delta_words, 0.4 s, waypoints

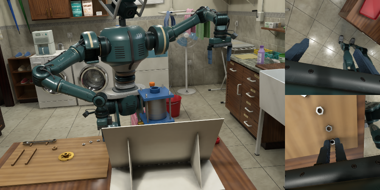R -230 618 1155, 0 100 0, -7 0 100, 13. L 395 295 1353, 0 100 0, -92 0 -39, 110. Base. Camera 1463, -2 33 95, 100 6 0

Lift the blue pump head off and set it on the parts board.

R right 0 open 50 L right 0 B500500500
